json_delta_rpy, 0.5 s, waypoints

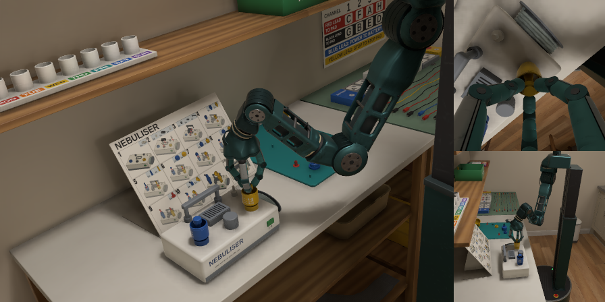R 292 347 154, -2 -3 -100, -91 -41 4, 16, tips 0 -16 152, 14 8 152, -14 8 152. Base. Camera -641 886 827, 78 -41 -47, -52 -84 -13

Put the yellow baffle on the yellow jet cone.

{"arm": {"position": {"x": 0.0, "y": 0.1, "z": -1.1}, "grip": 0.16, "thumb": {"thumb_x": 0.0, "thumb_y": -4.6, "thumb_z": 0.0}, "index": {"index_x": 3.1, "index_y": 1.7, "index_z": 0.0}, "middle": {"middle_x": -2.9, "middle_y": 1.5, "middle_z": -0.1}}}
